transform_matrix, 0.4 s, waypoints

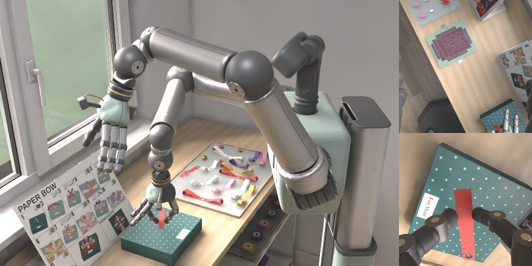R 471 -90 145, 4 -6 -100, 100 7 3, 14, tips 0 -17 145, 23 92 138, 0 14 147, -23 92 138. L 589 197 550, 37 23 -90, 52 -85 0, 126, tips 0 76 145, 23 -74 147, 0 -74 147, -23 -74 147. Base. Camera 339 1317 1167, 0 -89 -45, -100 0 -1
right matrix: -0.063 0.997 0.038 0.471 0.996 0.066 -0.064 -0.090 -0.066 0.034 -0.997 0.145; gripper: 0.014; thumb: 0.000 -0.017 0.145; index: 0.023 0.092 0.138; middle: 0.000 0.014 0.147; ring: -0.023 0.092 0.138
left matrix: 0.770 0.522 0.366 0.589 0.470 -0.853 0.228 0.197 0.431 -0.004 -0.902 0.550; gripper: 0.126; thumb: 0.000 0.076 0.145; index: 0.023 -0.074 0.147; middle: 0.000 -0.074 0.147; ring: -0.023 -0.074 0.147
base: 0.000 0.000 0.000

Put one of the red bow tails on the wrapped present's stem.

right matrix: -0.063 0.997 0.038 0.471 0.996 0.066 -0.063 -0.090 -0.065 0.034 -0.997 0.133; gripper: 0.001; thumb: 0.000 -0.013 0.144; index: 0.023 0.096 0.134; middle: 0.000 0.008 0.144; ring: -0.023 0.096 0.134
left matrix: 0.770 0.522 0.366 0.589 0.469 -0.853 0.229 0.197 0.432 -0.005 -0.902 0.551
base: -0.001 0.000 0.000
